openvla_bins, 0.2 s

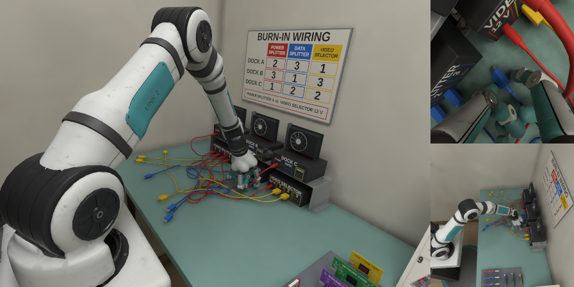R 141 150 966, 33 80 50, -85 49 -22, 39, tips 0 28 100, 24 1 151, 16 22 108, -16 22 108, -13 -5 146. Base. Camera 1305, 6 -93 -36

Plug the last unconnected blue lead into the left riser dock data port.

129 131 126 128 128 128 62 128 128 128 121 125 125 128 128 128 128 128 128 128 128 128 128 128 128
